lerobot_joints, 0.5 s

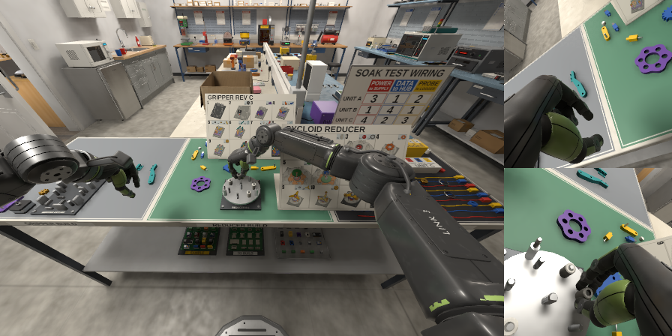R joints 85 12 -89 62 99 -53 -23, 583 52 941, 0 0 -100, 37 93 0, 7, tips 16 35 124, 24 57 126, 6 58 125, -10 43 56, -22 42 51. L joints 83 82 -73 126 66 -75 53, 433 346 1031, 1 0 -100, -99 -13 -1, 12, tips 15 -28 125, 15 -66 126, 6 -44 74, -10 -40 66, -21 -39 59. Torso joints 423. Base. Head 0 41. Camera 107 2 1400, 75 0 -66, 0 -100 0
{"right_j1.pos": 84.7, "right_j2.pos": 11.7, "right_j3.pos": -89.0, "right_j4.pos": 61.9, "right_j5.pos": 99.0, "right_j6.pos": -52.6, "right_j7.pos": -23.3, "right_grip.pos": 8, "right_thumb_x.pos": 15.6, "right_thumb_y.pos": 35.1, "right_thumb_z.pos": 124.2, "right_index_x.pos": 23.7, "right_index_y.pos": 56.6, "right_index_z.pos": 125.6, "right_middle_x.pos": 6.4, "right_middle_y.pos": 58.3, "right_middle_z.pos": 125.3, "right_ring_x.pos": -9.8, "right_ring_y.pos": 43.2, "right_ring_z.pos": 56.0, "right_little_x.pos": -21.7, "right_little_y.pos": 41.5, "right_little_z.pos": 50.7, "left_j1.pos": 83.0, "left_j2.pos": 82.4, "left_j3.pos": -72.8, "left_j4.pos": 126.1, "left_j5.pos": 65.8, "left_j6.pos": -75.4, "left_j7.pos": 53.3, "left_grip.pos": 12, "left_thumb_x.pos": 15.2, "left_thumb_y.pos": -28.2, "left_thumb_z.pos": 124.6, "left_index_x.pos": 15.0, "left_index_y.pos": -65.6, "left_index_z.pos": 125.8, "left_middle_x.pos": 6.1, "left_middle_y.pos": -43.8, "left_middle_z.pos": 73.9, "left_ring_x.pos": -9.8, "left_ring_y.pos": -40.2, "left_ring_z.pos": 65.8, "left_little_x.pos": -21.5, "left_little_y.pos": -38.9, "left_little_z.pos": 59.5, "t1.pos": 423.1, "forward.pos": 0.0, "left.pos": 0.0, "turn_left.pos": 0.0, "pan.pos": 0.1, "tilt.pos": 41.3}

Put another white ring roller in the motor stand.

{"right_j1.pos": 84.1, "right_j2.pos": 11.8, "right_j3.pos": -89.2, "right_j4.pos": 62.0, "right_j5.pos": 98.7, "right_j6.pos": -52.1, "right_j7.pos": -23.3, "right_grip.pos": 0, "right_thumb_x.pos": 15.6, "right_thumb_y.pos": 37.0, "right_thumb_z.pos": 124.1, "right_index_x.pos": 23.7, "right_index_y.pos": 55.6, "right_index_z.pos": 125.6, "right_middle_x.pos": 6.4, "right_middle_y.pos": 57.3, "right_middle_z.pos": 125.3, "right_ring_x.pos": -10.0, "right_ring_y.pos": 43.0, "right_ring_z.pos": 55.9, "right_little_x.pos": -21.0, "right_little_y.pos": 40.7, "right_little_z.pos": 51.4, "left_j1.pos": 83.0, "left_j2.pos": 82.4, "left_j3.pos": -72.8, "left_j4.pos": 126.1, "left_j5.pos": 65.8, "left_j6.pos": -75.4, "left_j7.pos": 53.3, "left_grip.pos": 12, "left_thumb_x.pos": 15.1, "left_thumb_y.pos": -27.9, "left_thumb_z.pos": 124.6, "left_index_x.pos": 14.8, "left_index_y.pos": -65.4, "left_index_z.pos": 125.8, "left_middle_x.pos": 5.9, "left_middle_y.pos": -44.2, "left_middle_z.pos": 73.4, "left_ring_x.pos": -9.8, "left_ring_y.pos": -40.2, "left_ring_z.pos": 65.9, "left_little_x.pos": -21.3, "left_little_y.pos": -39.1, "left_little_z.pos": 59.3, "t1.pos": 423.1, "forward.pos": 0.2, "left.pos": -0.2, "turn_left.pos": 0.0, "pan.pos": 0.2, "tilt.pos": 41.3}
